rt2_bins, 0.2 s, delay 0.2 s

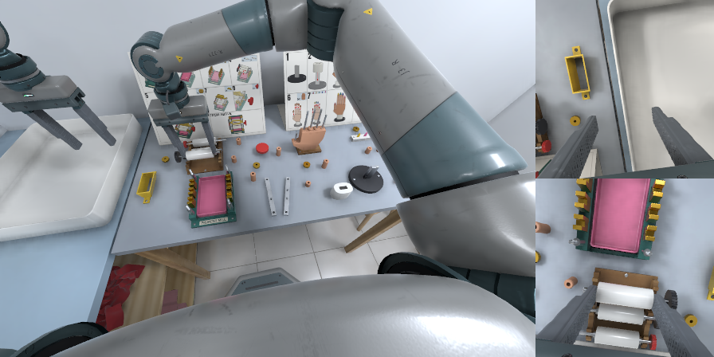R 558 129 89, 1 0 -100, 2 100 0, 81. L 583 399 147, 1 0 -100, 2 100 0, 80. Camera 127 -11 500, 56 -11 -82, -19 -98 0

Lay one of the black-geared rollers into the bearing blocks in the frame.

0 94 118 127 129 129 128 113 128 128 128 128 128 128 96
